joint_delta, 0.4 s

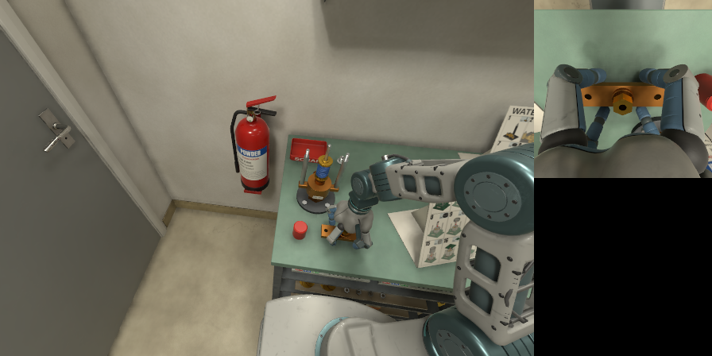R joints 76 -101 24 123 0 33 -20, 396 -26 847, 0 0 -100, 72 70 0, 79, tips 0 -49 157, 49 0 157, 0 49 157, -49 0 157. Torso joints 592. Base. Camera 16 173 1559, 62 8 -78, 13 -99 0

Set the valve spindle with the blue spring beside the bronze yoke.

R485510439485500576505487t500509500i491500500m500491500r509500500 B500500500
